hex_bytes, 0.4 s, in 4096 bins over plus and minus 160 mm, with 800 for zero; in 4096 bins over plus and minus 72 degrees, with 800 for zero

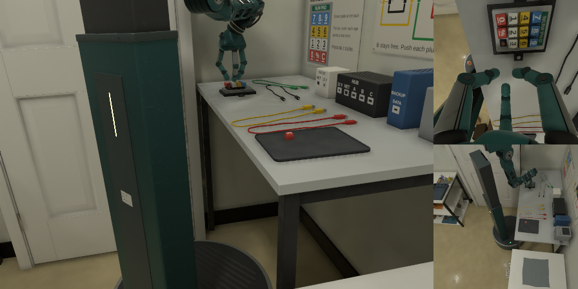R 50 190 1181, 0 100 1, 93 1 -37, 27, tips 0 -22 153, 19 11 152, -19 11 153. Base. Camera 269, -2 36 93, 100 4 0

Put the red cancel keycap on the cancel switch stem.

3C6B377FC7FD803A5DD03800800800800800800800800800800800800
